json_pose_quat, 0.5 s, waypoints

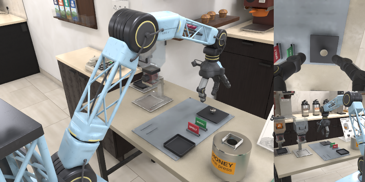R 771 -139 123, 0 0 -100, 99 -16 0, 61, tips 0 -44 176, 30 124 158, 0 40 178, -30 123 159. Base. Camera -205 -549 697, 66 59 -47, 64 -77 -6
{"arm": {"position": [0.771, -0.139, 0.123], "rotation": [0.001, -0.761, -0.649, -0.002], "gripper": 0.061, "thumb": [0.000, -0.044, 0.176], "index": [0.030, 0.124, 0.158], "middle": [0.000, 0.040, 0.178], "ring": [-0.030, 0.123, 0.159]}, "base": [0.000, 0.000, 0.000]}

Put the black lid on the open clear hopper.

{"arm": {"position": [0.785, -0.163, 0.074], "rotation": [-0.003, -0.761, -0.649, -0.001], "thumb": [0.000, -0.043, 0.176], "index": [0.030, 0.125, 0.156], "middle": [0.000, 0.041, 0.178], "ring": [-0.030, 0.125, 0.157]}}
